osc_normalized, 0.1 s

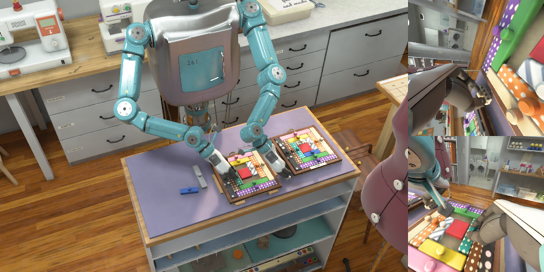R 551 -23 43, 2 57 -82, 100 0 3, 3, tips 17 35 124, 15 63 125, 7 44 65. L 610 165 37, -5 57 -82, -100 -10 0, 9, tips 15 -31 123, 16 -65 125, 7 -44 69. Base. Camera 1480 -440 1293, -67 21 -71, 34 94 -3

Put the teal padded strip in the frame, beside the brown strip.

[0.000, 0.000, 0.000, 0.000, 0.000, 0.000, 0.88, 0.000, -0.011, 0.001, 0.000, 0.007, 0.000, 0.000, 0.000, 0.000, 0.000, 0.000, 0.000, 0.000, 0.000, 0.000, 0.51, 0.000, 0.000, 0.000, 0.001, -0.007, -0.001, 0.000, 0.000, 0.000, 0.000, 0.000, 0.000]
